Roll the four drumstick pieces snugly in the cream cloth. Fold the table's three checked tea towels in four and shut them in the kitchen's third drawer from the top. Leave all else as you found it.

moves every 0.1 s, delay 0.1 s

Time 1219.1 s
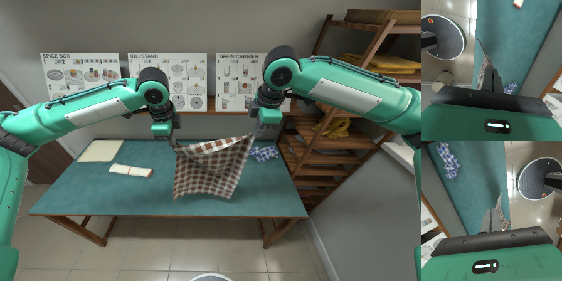C543 R536583343500599514497514401002e622551309 L465594346500599514503486599002e377561315 E500542

hold
hold
hold
hold
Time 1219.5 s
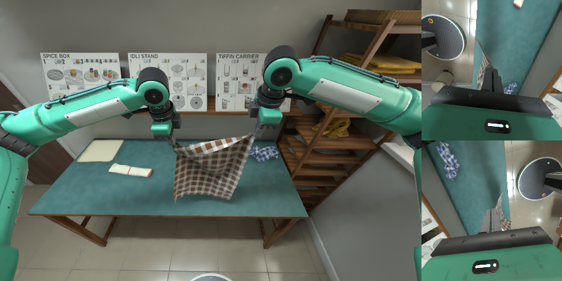C543 R536583343500599514497514401002e622551309 L465594346500599514503486599002e377561315 E500542

hold
hold
hold
hold
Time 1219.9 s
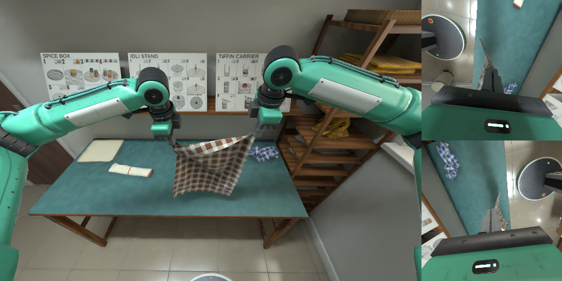C543 R536583343500599514497514401002e622551309 L465594346500599514503486599002e377561315 E500542

hold
hold
hold
hold
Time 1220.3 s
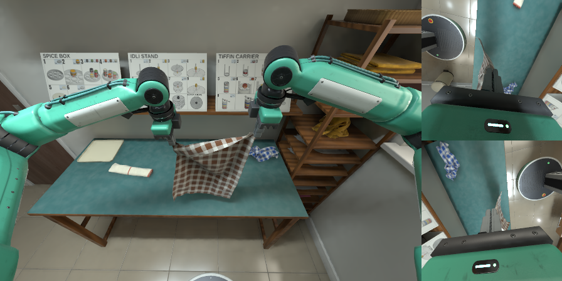C543 R536583343500599514497514401002e622551309 L465594346500599514503486599002e377561315 E500542

hold
R500500486499500500500 L499504487499500500500
R500501473497500500500e505494495 L498510475497500500500
R500501466496499500500e509486491 L497512469496500500500
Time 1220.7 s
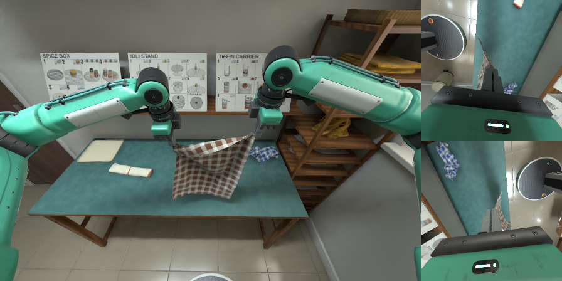C543 R536584340500599513497513401002e623550307 L464596343500599513503487599002e375562314 E500542

R500500466496499500500 L497511469496500500500
R500500467496499500500 L497512469496499500500
R501501468496500500500 L497512470496499500500
R501501468496500500500 L497512471496500500500
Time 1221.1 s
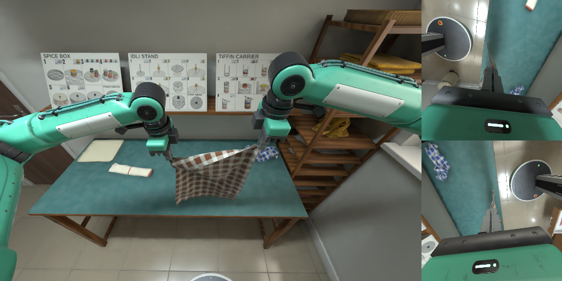C543 R536584327500600508498508400002e626547305 L463601331500600508502492600002e373565312 E500542

R500501469496499500500 L498511473496500500500
R500500480 L498507482
R500499492499500500500 L499502492
hold
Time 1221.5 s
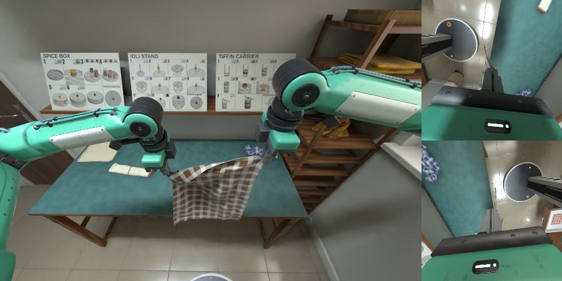C543 R536584317500600504499504400002e627547304 L462605322501600504502496600002e371567311 E500542

hold
hold
hold
hold
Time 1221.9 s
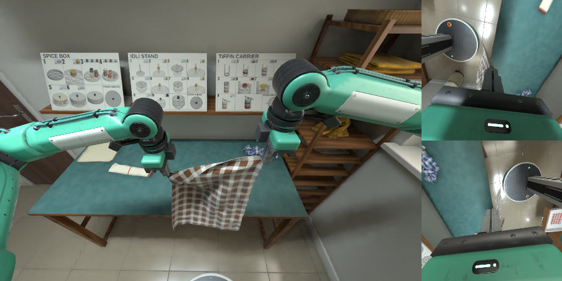C543 R536584317500600504498504400002e627547304 L462605322501600504502496600002e371567310 E500542

R500501498 L500501498
R500507499e500506499 L500507499e501506501
R501515499e500514499 L500515499e501514501
R501521499e500522500 L499521499e501522500
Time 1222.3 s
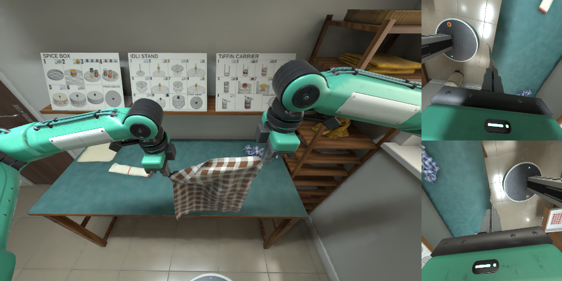C543 R536584317500600504498504400002e627548304 L462605322500600504502496600002e371568311 E500542

R500525499e500525501 L499525499e500524500
R500527498e500527501 L499527499e500526500
R500524498e500525501 L500524499e501524501
R500520499e500522501 L500520499e501521501
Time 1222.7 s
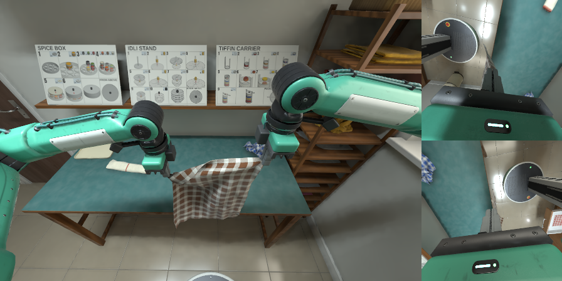C543 R536586317500600504498504400002e627548304 L462607322500600504502496600002e371568310 E500542

R500518499e499520501 L500519498e501520501
R500519498e499521500 L500520498e501521501
R500520498e500522500 L500521499e501522501
R500522499e500523500 L500521499e501523501
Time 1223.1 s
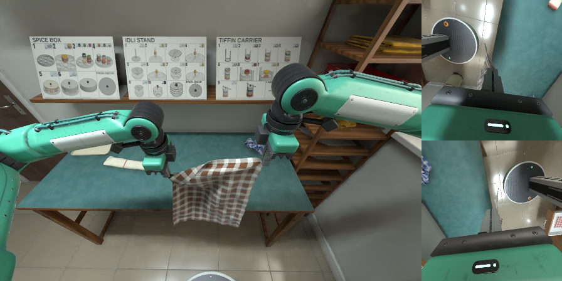C543 R536586317500600504498504400002e627549304 L462607322500600504502496600002e371568310 E500542

R500519499e499523501 L500519499e501522501
R500513499e499519501 L500513499e501518501
L499506499
R500501498
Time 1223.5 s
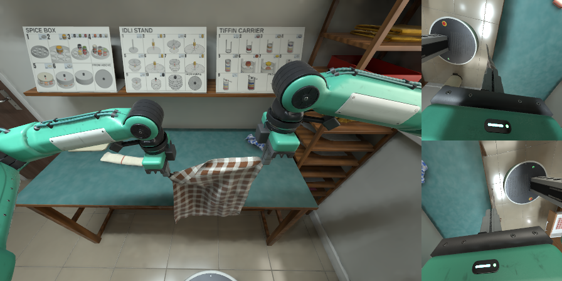C543 R536585317500600504498504400002e627547304 L462605322501600504502496600002e371567310 E500542

L499499498500500501500
L500500498
hold
hold
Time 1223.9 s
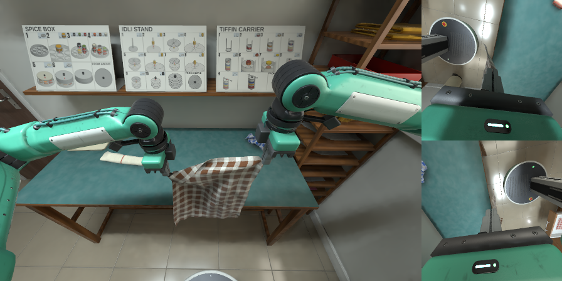C543 R536585317500600504498504400002e627547304 L462605322500600504502496600002e371567311 E500542

hold
hold
hold
R501499499
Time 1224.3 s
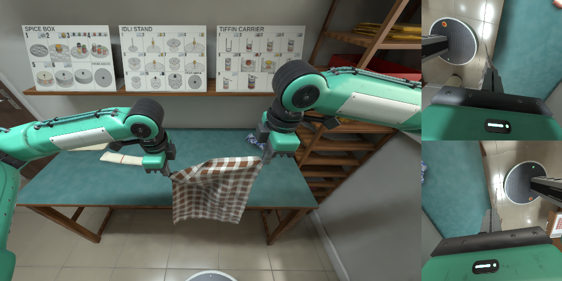C543 R536585317500600504498504400002e627547304 L462605322500600504502496600002e371567311 E500542

hold
R500499499
hold
hold
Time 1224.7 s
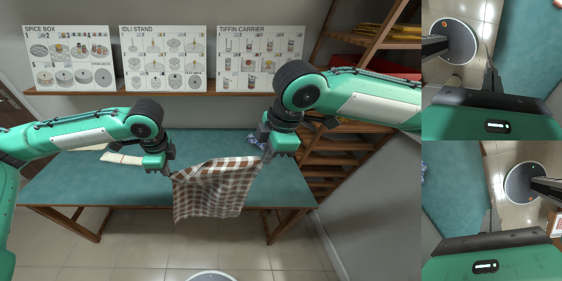C543 R536585317500600504498504400002e627547304 L462605322500600504502496600002e371567311 E500542

hold
hold
hold
hold
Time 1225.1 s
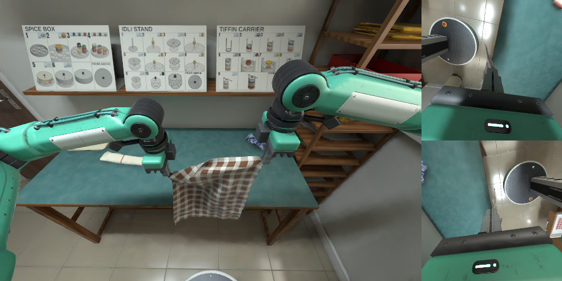C543 R536585317500600504498504400002e627547304 L462605322500600504502496600002e371567311 E500542

hold
hold
hold
hold
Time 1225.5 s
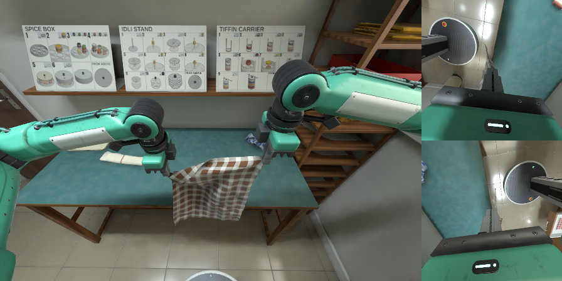C543 R536585317500600504498504400002e627547304 L462605322500600504502496600002e371567311 E500542

hold
hold
hold
hold
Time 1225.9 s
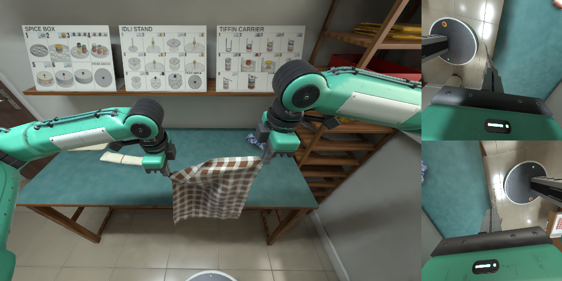C543 R536585317500600504498504400002e627547304 L462605322500600504502496600002e371567311 E500542

hold
R500499501 L500500501
R500500511 L500500509
R500500523501500500500 L500501518501500500500
R501501529502500500500 L500501524502500500500
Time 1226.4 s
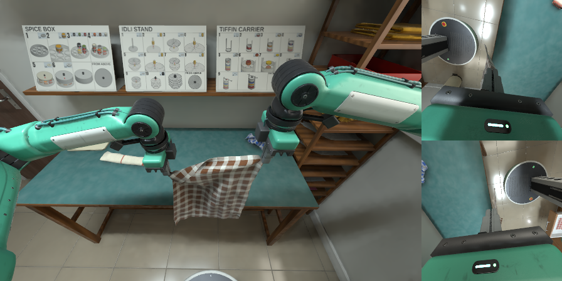C543 R536585321500600504498504400002e626548305 L462605325500600504502496600002e372567311 E500542

R500501530 L500501524502500500500
R500500529502500500500 L500500523502500500500
R500500529503500500500 L500500523502500500500
R500500529 L500501523502500500500
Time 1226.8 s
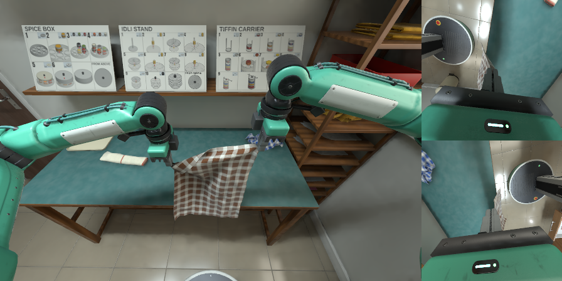C543 R537586333500600506498506400002e624550307 L462606335500600506502494600002e373567312 E500542

R500500529502500500500e493498505 L500502523503500500500
R500503529503500500500e493499505 L500504524503500500500
R500507528504500499500 L500506525504500500500
R500509527504500500500 L500508525504500500500
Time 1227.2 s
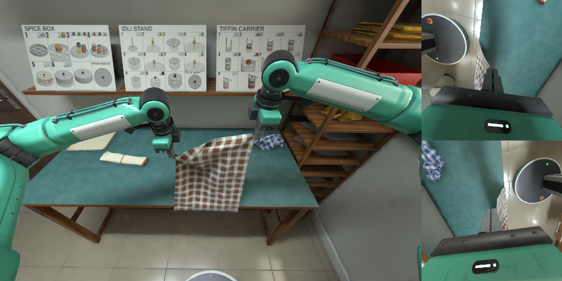C543 R537587346500600509498509400002e622550309 L463607346500600509502491600002e375568314 E500542

R501509526504500500500 L500509524504500500500
R501509521504500500500 L500509519503500500500
R500510516503500500500 L499510515503500500500
R500510513503500500500 L499511512503500500500
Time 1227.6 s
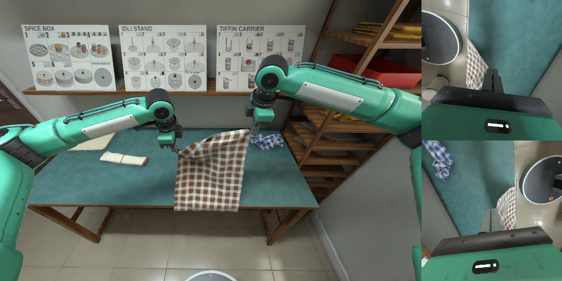C543 R537591356500599514498514401002e620552310 L463612355500599514502486599002e377570314 E500542

R500511513503500500500 L500512513503500500500
R500519518504500500500 L500519517504500500500e504506502
R501527522506500500500 L500527522506500500500
R501532525507500500500 L500531524507500500500
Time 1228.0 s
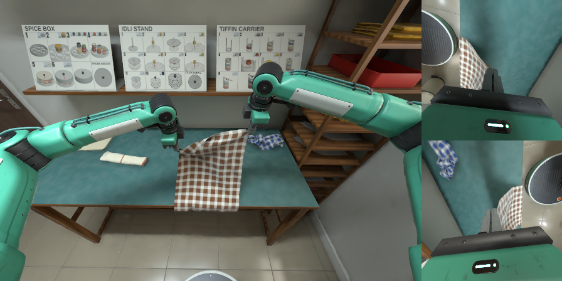C543 R537599364500598519498519402002e619557312 L463619362501598519501481598002e378574315 E500542

R501532525506500500500 L500531524506500500500
R500529524506500500500 L500529524506500500500
R500526525506500500500e493512504 L499527523506500500500
R500525525506500500500e492510505 L499525523506500500500e504510501
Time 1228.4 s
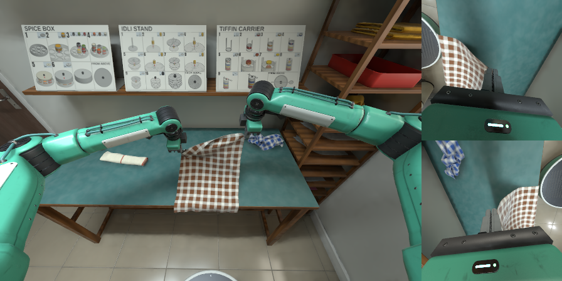C543 R537612375500596527498527404002e617563313 L463632373501596527502473596002e380580315 E500542

R500525525506500500500 L500525523506500500500e508510503
R501525526506500500500 L500524523506500501500
R501526526506500500500 L500525522506500501500
R500525526506500500500 L500525523506500500500
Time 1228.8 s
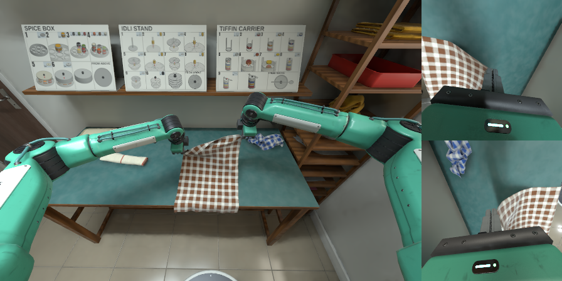C543 R538623386501594534499534406002e614568315 L463643383500594535502465594002e383584316 E500542

R500525525506500500500 L500525522506500500500
R500524522506500500500 L500524519506500500500
R500524520506500500500 L500522516506500500500
R501524519506500500500 L500522514506500500500
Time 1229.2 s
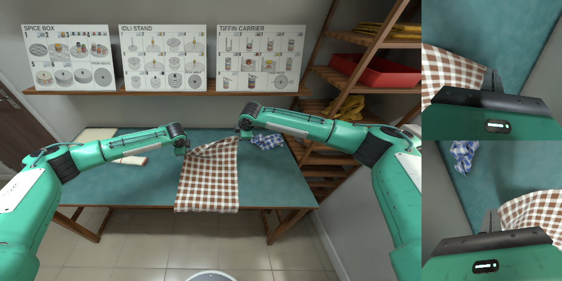C543 R537634396501591542499542409002e610574316 L463654392501591542502458591002e387590316 E500542

R500524520506500500500 L500522514506500500500
R500524519506500500500e488513504 L499523513506500500500
R501524519506500500500e488512504 L500522514506500500500
R501524519506500500500 L500522514505500500500
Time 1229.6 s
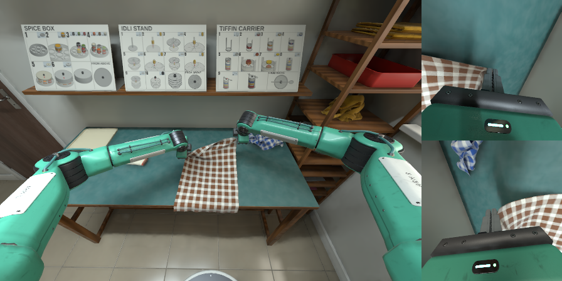C543 R538645405501587549499549413002e606580318 L463664398501587549502451587002e391596316 E500542

R500523519506500500500 L500520513505500500500
R500522516506500500500 L500515509505500500500
R500522513505500500500 L499510504505500500500
R501521512505501500500 L499506503505500500500
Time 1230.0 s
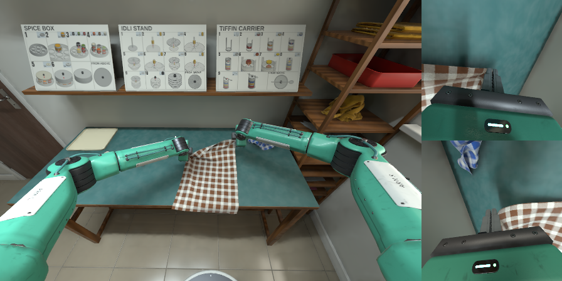C543 R538657413501583556499556417002e602586318 L464672403501583556502444583002e393600316 E500542

R500521512505501500500 L499506502505500500500
R500521512504500500500 L500506502504500500500
R500521512504500500500 L500506503504500500500
R500521512505500500500 L500506503505500500500
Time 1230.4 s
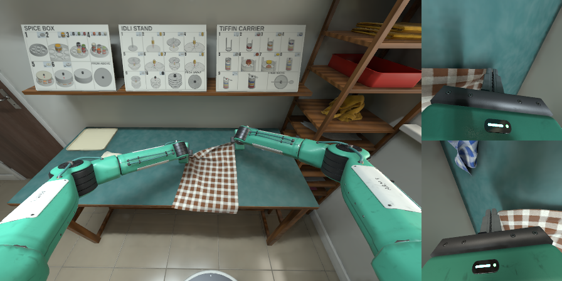C543 R538665418501580560499560420002e596592319 L464675405501580560501440580002e394603315 E500542

R501519511505500499500 L500506502504500500500e505504500
R500511506 Le505501502
R500503501 L500499500501500500500
hold
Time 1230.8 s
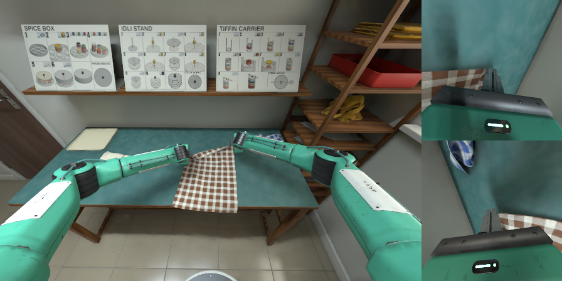C543 R538673422501577564499564423002e593596319 L464677406502577564501436577002e395604315 E500542

hold
L500499499
hold
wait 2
R500502500
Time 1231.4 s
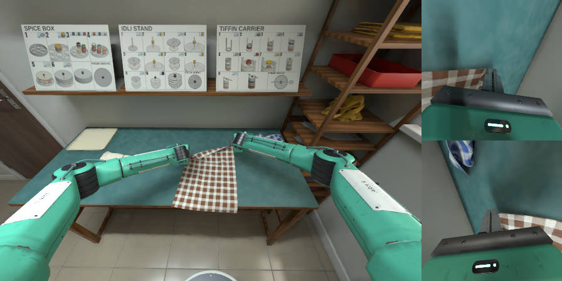C543 R538673422501577564499564423002e593596319 L464678406502577564501436577002e395604315 E500542

R500506500
R500509500
R501508500
R501504500
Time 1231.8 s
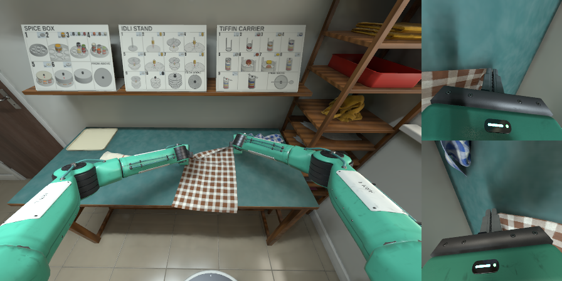C543 R538676423501577564499564423002e591598319 L464678406502577564501436577002e395604315 E500542

hold
hold
hold
R500499499501500500522 L500499499500499500522
hold
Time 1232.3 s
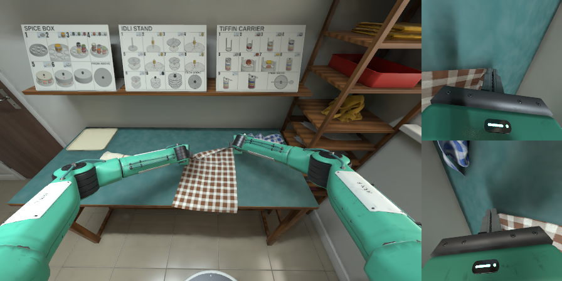C543 R538676423501577564499564423009e591598319 L464678406501577564501436577014e395604315 E500542

hold
hold
hold
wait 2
R501497498500500500505 L499497498501500500505
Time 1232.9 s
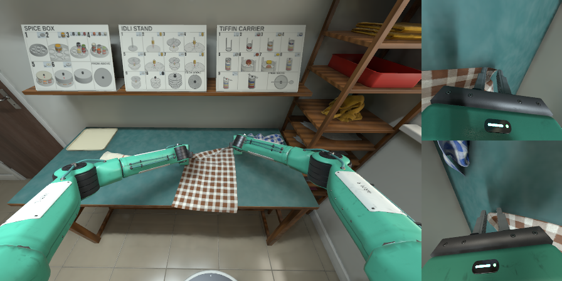C543 R538677423501577564499564423024e591598319 L464678406501577564501436577024e395604315 E500542

R505487494e509492500 L494487494
R510475490502500500508e520486498 L489476489502500500505
R512469488503500500500 L486470487503500500500
R510471484503500500500 L487472484503501500500
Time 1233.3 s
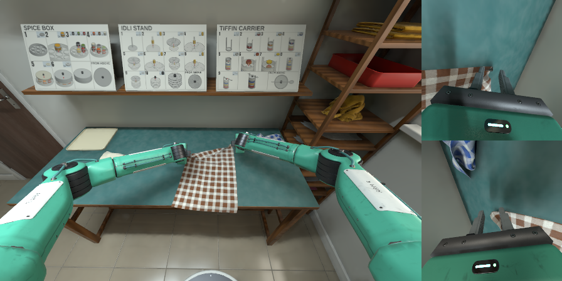C543 R541668420501575566499566425035e599594318 L460670402501575566501434575034e388601312 E500542

R503480470503501500500 L491480475504501500500
R496489454505501500504 L496487465505502500504
R492493446506501500500 L499491458506503500500e477502482
R492493444506501500500e521507484 L499491458506503500500e479502482
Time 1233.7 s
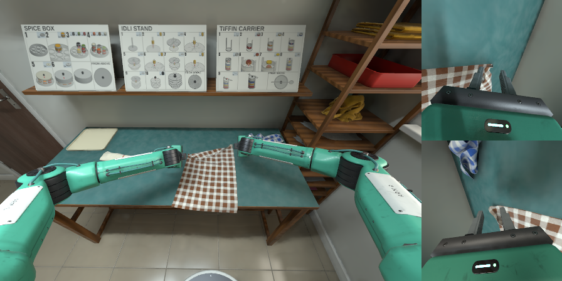C543 R541662403502570571498571430039e611594311 L457663389503570571503429570038e377600306 E500542

R491493444506502500500e517507486 L499492458506503499500e480503481
R491494445506502500504e513510486 L499493458506503500504e482504481
R491495445506501500500e511512487 L499492458506503500500e483504481
R491495445506501500500e508512488 L499491458506502500500e484504481
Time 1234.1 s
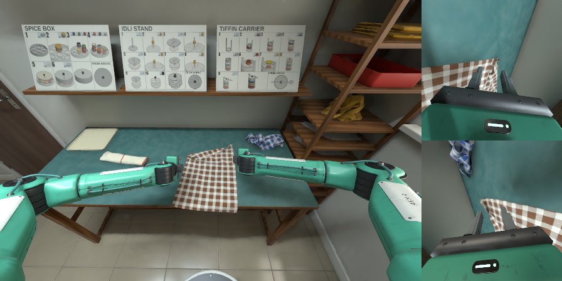C543 R537659381504564577497577436043e618597305 L456660372507564577505423564042e368601297 E500542

R491494445506501499500e505514489 L499492458506502500500e484505480
R491494445506502499503e502515490 L499494459507503500503e486505480
R493503448507501499500e499519490 L500501460507502499500
R494511452509500500500e497522489 L500508461508501499500
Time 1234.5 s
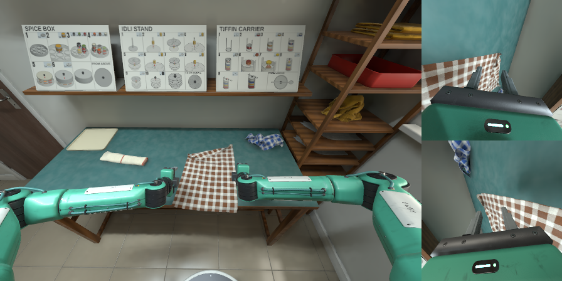C543 R533657358506556583496583444046e619603301 L456658355510556582507417556045e363603289 E500542

R494515454509500500500 L500513461509500499500
R494515455509500499503 L500513462509500499503
R494515454509500499500 L501513461509500499500
R495515454509500499500e489526487 L500513461509500499500e501518482
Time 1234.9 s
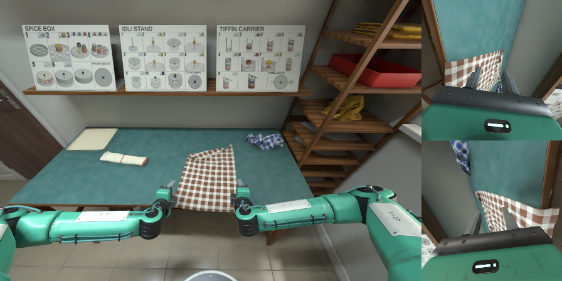C543 R530663339506545589497589455049e617615295 L455663339511545589505411545048e361612280 E500542

R495515454509500500500e488525488 L500513461509500499500e502517483
R495515457509500500503e487525487 L501513463509500499503e503517483
R496519468507500499500e488522488 L501516473508500500500
R498522482506500499500 L501518484506500500500
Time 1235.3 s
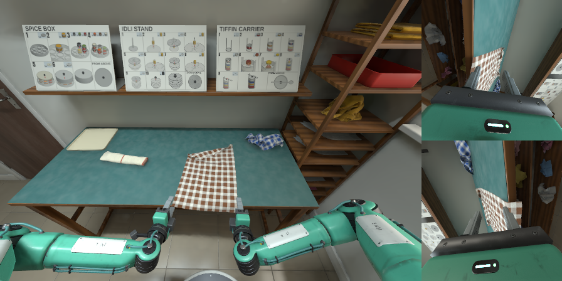C543 R528670322506533594498594467052e612625290 L455669325512533594504406533051e362619273 E500542

R499524490506500500500e493518485 L501520490505500500500
R499524491506500500500e495521480 L501520490505500499503
R499524489505500500500e494519481 L501519489506500499500
R499522489505500500503e494517482 L501517490506500500500
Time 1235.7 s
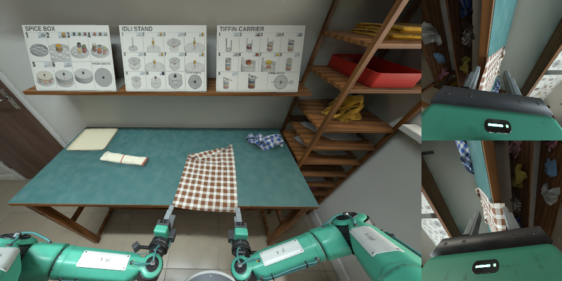C543 R527681318507525596498597475052e609633283 L455677321512525596502403525054e365624270 E500542

R499514493e496510488 L500511493
Re499504495
hold
hold
hold
